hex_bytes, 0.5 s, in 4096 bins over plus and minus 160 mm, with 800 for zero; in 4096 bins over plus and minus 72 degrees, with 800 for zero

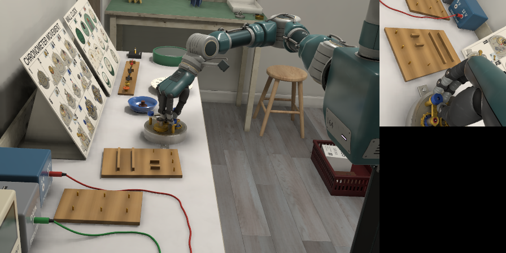R -7 551 1210, -4 100 -5, -70 -6 -71, 4, tips 7 36 122, 24 58 125, 6 52 124, -10 43 56, -22 42 51. Camera 623, 3 43 90, 100 -8 0

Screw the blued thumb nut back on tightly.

7FD7EE7F97EB7A5C9DFFF7D38127FA7F97ED7F7800800800800800800800800800
